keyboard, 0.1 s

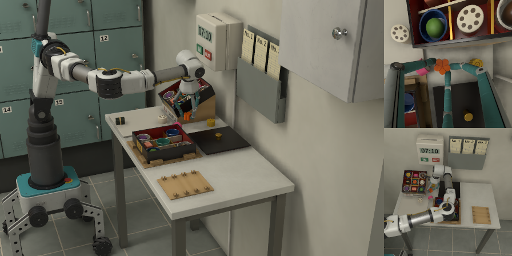R -3 987 2218, 5 96 27, 98 0 -19, 24, tips 0 -37 200, 8 5 200, -8 4 200. Base. Camera 1047, 0 43 90, 100 0 0

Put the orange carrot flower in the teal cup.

> a22 r1 s4 x15
